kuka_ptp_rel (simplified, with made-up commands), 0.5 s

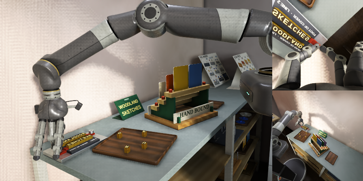R joints 1 73 16 46 -36 74 -117, 800 75 939, -1 2 -100, -30 95 2, 13, tips 0 -19 176, 30 122 159, 0 17 178, -30 125 157. Torso joints 901. Base. Camera 293 763 1297, 27 -94 -21, -96 -26 -5

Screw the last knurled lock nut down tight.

PTP_REL {A1 4.50, A2 2.73, A3 13.19, A4 -1.17, A5 -15.89, A6 3.78, A7 -32.40}
GRIP(2.7)
SET_thumb({thumb_x 0.0, thumb_y 6.6, thumb_z 0.0})
SET_index({index_x 0.0, index_y -1.6, index_z 1.5})
SET_middle({middle_x 0.0, middle_y -5.8, middle_z -0.1})
